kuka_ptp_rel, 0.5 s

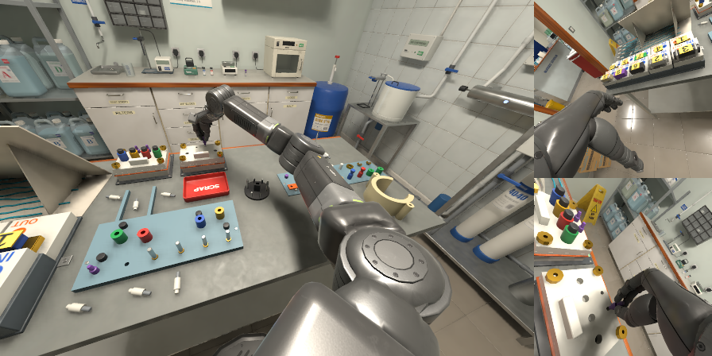R joints 83 44 -57 59 61 -62 0, 704 -397 100, 13 -12 -98, 98 15 12, 0, tips 15 39 124, 24 56 125, 6 52 125, -10 42 58, -22 41 53. L joints 74 112 -23 101 111 -96 2, 261 522 329, -1 0 -100, -100 0 1, 96, tips 15 12 123, 21 -106 124, 4 -106 125, -13 -107 122, -28 -104 102. Torso joints 229. Base. Head -48 38. Camera 100 -64 474, 46 -59 -66, -74 -67 8

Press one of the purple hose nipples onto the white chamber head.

R: PTP_REL {A1 -0.94, A2 0.31, A3 0.04, A4 0.58, A5 -0.21, A6 0.66, A7 0.36}
